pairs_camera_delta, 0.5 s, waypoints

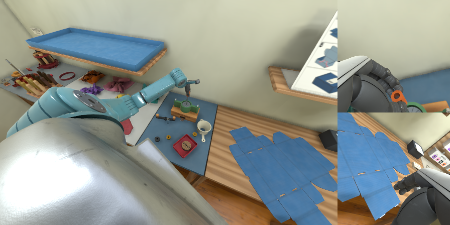R 531 445 337, 0 64 77, 73 -52 44, 96, tips 15 -12 123, 21 106 124, 4 106 125. L 127 -129 736, 33 61 72, -5 77 -64, 14, tips 15 -31 124, 24 -59 125, 7 -61 125. Base. Head 47 50. Camera 699, 0 -64 -77

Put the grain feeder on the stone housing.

R: position x=+0 y=+0 z=+0 | L: position x=+0 y=+45 z=+53 rotation rx=+0.0 ry=+0.0 rz=-0.1 grip=-14 thumb thumb_x=+0 thumb_y=-9 thumb_z=-2 index index_x=-1 index_y=+4 index_z=-1 middle middle_x=+0 middle_y=+5 middle_z=-1 | base forward=+0 left=+0 turn_left=+0.0 | head pan=-0.1 tilt=+0.0
